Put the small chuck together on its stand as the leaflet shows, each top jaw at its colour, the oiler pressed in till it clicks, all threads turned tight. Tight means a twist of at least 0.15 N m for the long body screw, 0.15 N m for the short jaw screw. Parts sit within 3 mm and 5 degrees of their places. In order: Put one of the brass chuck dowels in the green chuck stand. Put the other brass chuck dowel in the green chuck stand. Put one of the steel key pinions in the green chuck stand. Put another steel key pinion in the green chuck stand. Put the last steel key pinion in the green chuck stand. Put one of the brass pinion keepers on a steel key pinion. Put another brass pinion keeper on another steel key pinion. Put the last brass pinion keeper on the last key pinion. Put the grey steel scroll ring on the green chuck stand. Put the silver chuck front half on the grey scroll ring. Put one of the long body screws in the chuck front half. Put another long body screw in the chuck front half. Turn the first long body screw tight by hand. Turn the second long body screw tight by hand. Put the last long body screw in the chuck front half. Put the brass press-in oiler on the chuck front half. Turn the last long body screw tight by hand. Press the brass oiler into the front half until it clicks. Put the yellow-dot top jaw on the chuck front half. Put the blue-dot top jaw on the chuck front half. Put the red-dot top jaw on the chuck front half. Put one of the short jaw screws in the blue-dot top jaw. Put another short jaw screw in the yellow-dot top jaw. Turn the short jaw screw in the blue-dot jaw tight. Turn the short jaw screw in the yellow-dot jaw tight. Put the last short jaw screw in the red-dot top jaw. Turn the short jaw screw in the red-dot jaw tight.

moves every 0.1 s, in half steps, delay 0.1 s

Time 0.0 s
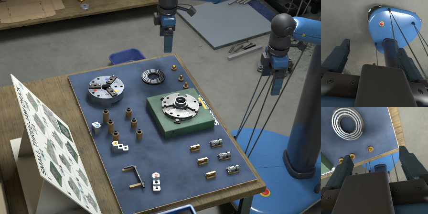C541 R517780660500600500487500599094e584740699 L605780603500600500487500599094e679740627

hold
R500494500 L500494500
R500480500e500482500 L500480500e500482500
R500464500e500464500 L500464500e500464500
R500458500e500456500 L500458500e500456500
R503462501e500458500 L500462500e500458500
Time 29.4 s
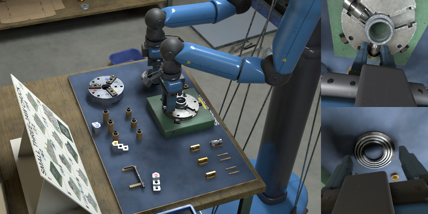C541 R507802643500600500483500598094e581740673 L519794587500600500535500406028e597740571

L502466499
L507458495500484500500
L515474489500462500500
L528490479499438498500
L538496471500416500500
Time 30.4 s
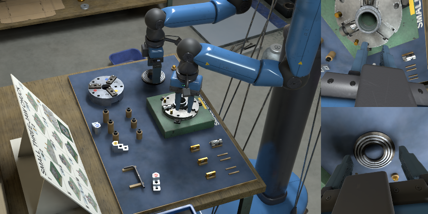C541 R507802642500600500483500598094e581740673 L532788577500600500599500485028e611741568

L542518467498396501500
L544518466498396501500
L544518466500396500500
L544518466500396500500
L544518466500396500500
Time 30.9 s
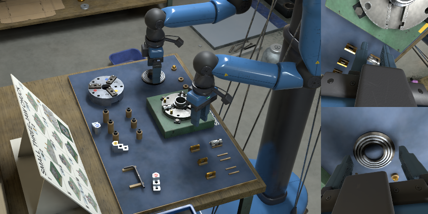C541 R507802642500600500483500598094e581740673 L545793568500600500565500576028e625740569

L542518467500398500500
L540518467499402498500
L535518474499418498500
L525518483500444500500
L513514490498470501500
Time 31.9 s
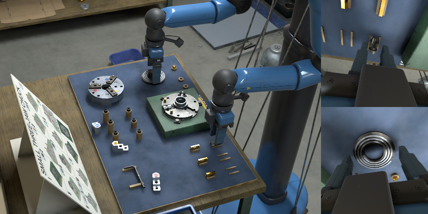C541 R507802642500600500483500598094e581740673 L558800558500600500465500594028e636737574

L499510498500498500500
L499516498
L499516498
L499514498
L500510500
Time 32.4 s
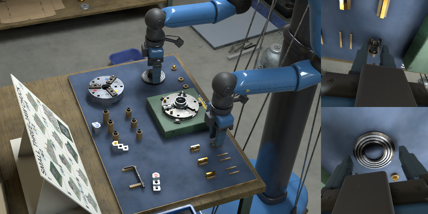C541 R507802642500600500483500598094e581740673 L558803557500600500464500593028e636737574

L500506500
hold
hold
L500500500500500500472
hold
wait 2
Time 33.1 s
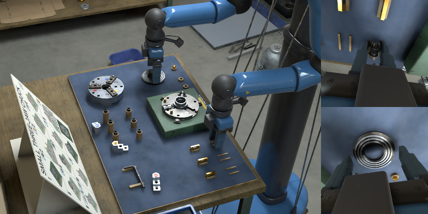C541 R507802642500600500483500598094e581740673 L558805557500600500464500593028e635737574

hold
hold
L500494500
L499472503
L496450506500506500500
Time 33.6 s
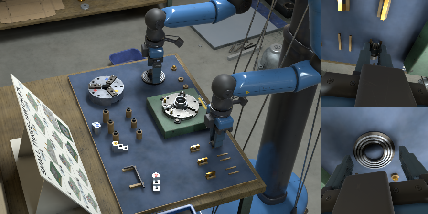C541 R507802642500600500483500598094e581740673 L557805557500600500464500593019e635737574

L485446522500526500500
L468450542500548500500
L450456565500574500500
L439460581500592500500
L437464586501596497500
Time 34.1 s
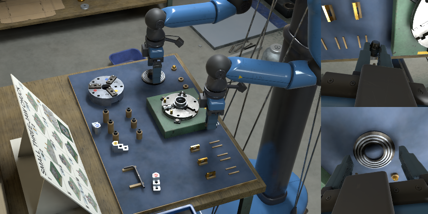C541 R507802642500600500483500598094e581740673 L551791566499600499499501600019e631739569

L443468579501588497500
L458480555502562499500
L478498529503534501500
L492522512501516502500
L499540503
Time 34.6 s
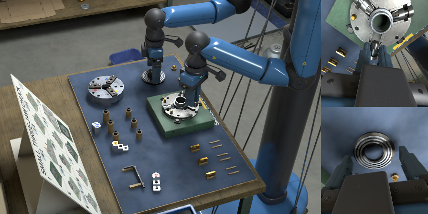C541 R507802643500600500483500598094e581740673 L537785583500600500562500579019e615741567

L500530500
L500510500
hold
hold
hold
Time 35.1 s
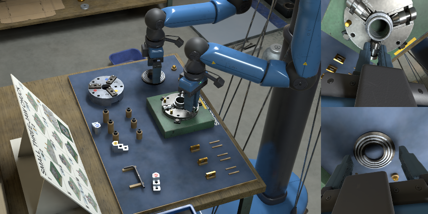C541 R507802642500600500483500598094e581740673 L537791584500600500564500577019e615741567

hold
L500502500
L500506500501500497500
L498510501
L498512501
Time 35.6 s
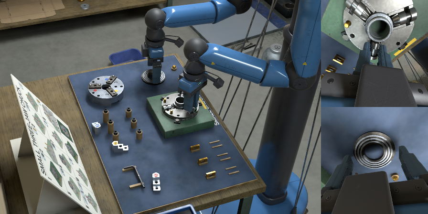C541 R507802642500600500483500598094e581740673 L537792584500600500564500577019e615741567

L500512500
L503510501
hold
hold
L500502500500500500519
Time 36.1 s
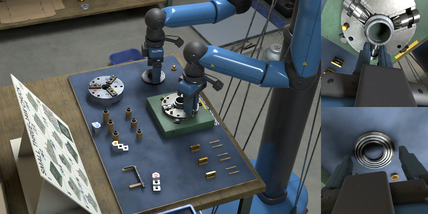C541 R507802642500600500483500598094e581740673 L537794584500600500564500577019e615741567

hold
hold
hold
hold
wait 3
L499498498
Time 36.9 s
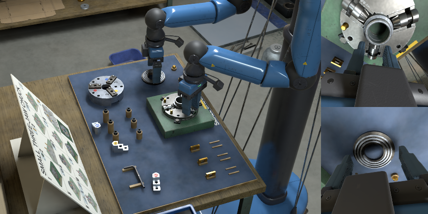C541 R507802643500600500483500598094e581740673 L537794584500600500564500577038e615741567

L498484496
L499470494500502500500
L501478478500510500500
L504492455500522500500
L505498426500536500500
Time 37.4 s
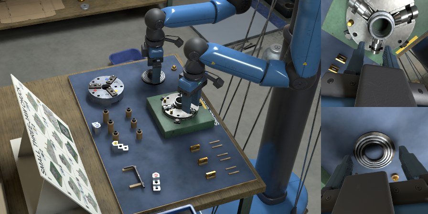C541 R507802642500600500483500598094e581740673 L537790582500600500566500575038e615741567

L505502406500546500500
L505516400500548500500
L505532406498544501500
L504544433498532501500
L503546462498518501500
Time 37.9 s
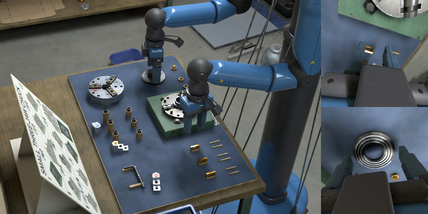C541 R507802642500600500483500598094e581740673 L539792560500600501588499547038e618741570

L501528482498508501500
hold
L500500500
L500500500498500501500
hold
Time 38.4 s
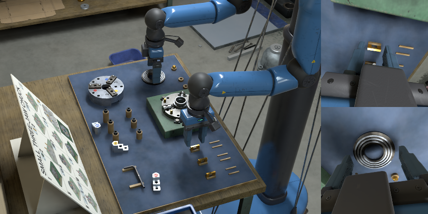C541 R507802643500600500483500598094e581740673 L539800552500600500594500535038e617741570

L500502500
L501514502
L503524501
L502520499
L500512500
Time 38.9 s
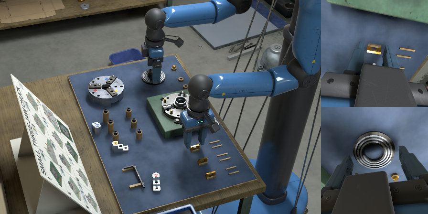C541 R507802642500600500483500598094e581740673 L539803552500600500594500535038e618741570

hold
hold
hold
L500500500500502500462
hold
hold
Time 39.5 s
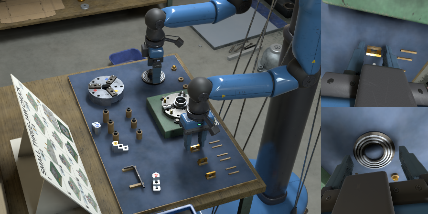C541 R507802642500600500483500598094e581740673 L539805552500600500594500535038e617741570

hold
hold
hold
hold
hold
L501482502
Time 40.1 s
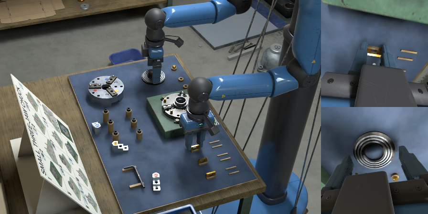C541 R507802642500600500483500598094e581740673 L539805552500600500594500534029e617741570

L501452502500498500500
L501436517500490500500
L497436543500480500500
L496448576502464499500
L494464607502448499500
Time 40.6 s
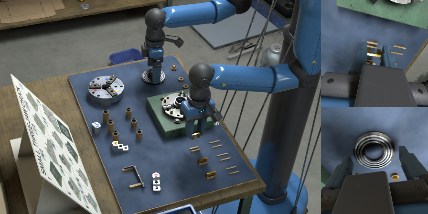C541 R507802642500600500483500598094e581740673 L539792557499600499591501542029e618741570

L493480614502446499500
L494492598502454499500
L496502567502468499500
L496506532502484499500
L498506510
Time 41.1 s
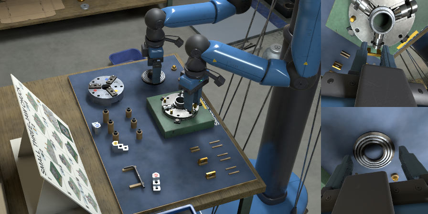C541 R507802643500600500483500598094e581740673 L538787583500600499565501576029e615741567

L501504502
hold
hold
hold
L498504501500498500500
L498508501
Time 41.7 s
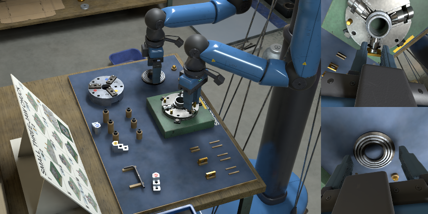C541 R507802642500600500483500598094e581740673 L537788584500600500564500577029e615741567

L498510501
L500510500
L500506500
hold
hold
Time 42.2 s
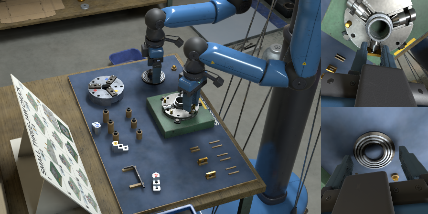C541 R507802642500600500483500598094e581740673 L537791584500600500563500578029e615741567

L502502499
L502504499
L500506500
L500508500
hold
hold
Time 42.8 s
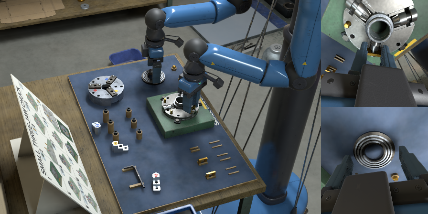C541 R507802642500600500483500598094e581740673 L537792584500600500563500578029e615741567

hold
L501504502
L500508500
L500508500
L500506500
